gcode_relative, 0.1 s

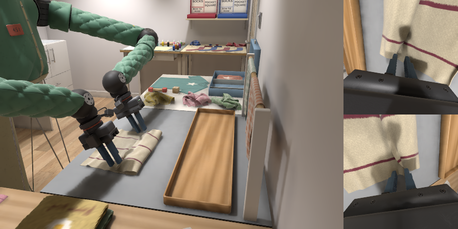R 604 -341 33, 45 -4 -89, 88 -13 45, 21. L 634 -96 32, 46 -5 -89, -88 13 -46, 20. Base. Camera 875 -1063 494, -11 92 -38, 99 12 -1

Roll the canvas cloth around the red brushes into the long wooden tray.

T1 G91 G1 X-3.0 Y0.9 Z5.6 A0.0 B1.3 C0.0 S20.5
T2 G91 G1 X-3.6 Y0.7 Z5.3 A0.2 B0.9 C0.0 S22.6
